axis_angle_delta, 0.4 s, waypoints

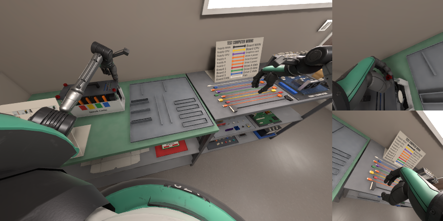R 609 -274 236, 0 -1 -100, 96 27 -1, 28, tips 15 25 124, 24 68 125, 7 68 125, -10 40 66, -21 39 60. L 559 487 182, -1 2 -100, -70 -72 0, 9, tips 16 -33 124, 24 -57 125, 6 -59 125, -9 -40 63, -21 -39 56. Base. Head 17 49. Camera 85 22 571, 61 19 -77, 28 -96 -1

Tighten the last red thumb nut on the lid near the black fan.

right position: 0.0 0.0 0.1; rotation: 0.35 -0.08 -0.93 0.3; gripper: 2.7; thumb: 0.0 0.0 0.0; index: 0.0 -0.1 0.0; middle: 0.0 0.0 0.0; ring: 0.0 0.0 0.0; little: 0.0 0.0 0.0
left position: 0.0 0.0 0.1; rotation: -0.01 0.00 -1.00 53.0; gripper: 0.0; thumb: 0.0 -1.1 -0.4; index: -0.1 0.5 -0.2; middle: -0.1 0.6 -0.3; ring: -0.1 0.0 -0.4; little: 0.0 -0.1 -0.3
base: 0.0 0.0 0.0
head: 0.0 -0.1
